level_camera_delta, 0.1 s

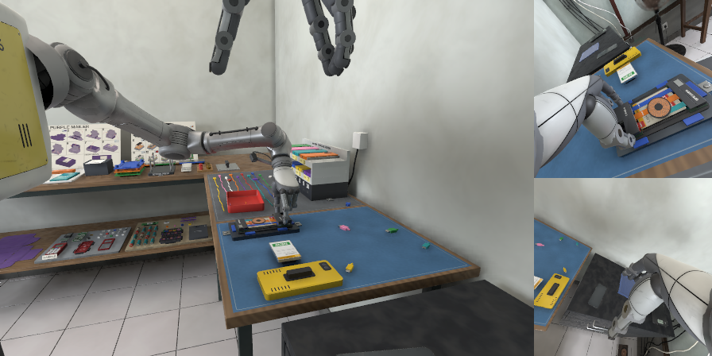R 11 -45 314, 0 100 0, 100 0 4, 104, tips 9 -10 133, 25 112 135, 7 113 135, -11 113 131. L 37 324 782, -8 100 -4, -30 2 95, 42, tips 12 -10 134, 16 -90 135, 7 -48 68, -11 -47 60. Base. Camera 364, 0 25 97, 100 2 0

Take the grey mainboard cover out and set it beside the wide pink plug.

R499500499500500500500 L499495500500500500485t503461492i504537492m500500500r500500500 B500500500
